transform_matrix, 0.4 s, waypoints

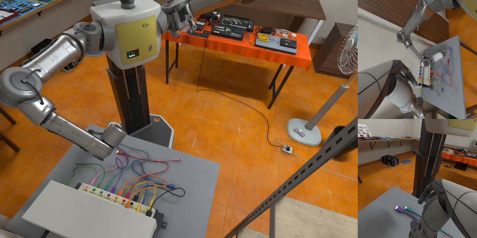R 350 -350 104, -28 -36 -89, -75 67 -3, 28, tips 14 19 123, 17 80 124, 7 47 80, -11 44 71. L 446 28 567, 50 1 -86, 13 99 8, 17, tips 16 -28 122, 17 -74 123, 7 -47 80, -11 -44 71. Base. Camera 998 -435 923, -50 42 -76, 60 80 4
right matrix: -0.605 -0.745 -0.281 0.350 -0.654 0.666 -0.359 -0.350 0.455 -0.034 -0.890 0.104; gripper: 0.028; thumb: 0.014 0.019 0.123; index: 0.017 0.080 0.124; middle: 0.007 0.047 0.080; ring: -0.011 0.044 0.071
left matrix: -0.854 0.129 0.503 0.446 0.154 0.988 0.007 0.028 -0.496 0.084 -0.864 0.567; gripper: 0.017; thumb: 0.016 -0.028 0.122; index: 0.017 -0.074 0.123; middle: 0.007 -0.047 0.080; ring: -0.011 -0.044 0.071
base: 0.000 0.000 0.000

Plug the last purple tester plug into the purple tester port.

right matrix: -0.737 -0.587 -0.335 0.320 -0.517 0.809 -0.279 -0.343 0.435 -0.032 -0.900 0.054; gripper: 0.015; thumb: 0.016 0.028 0.122; index: 0.018 0.071 0.124
left matrix: -0.855 0.129 0.503 0.447 0.153 0.988 0.007 0.029 -0.496 0.083 -0.864 0.567
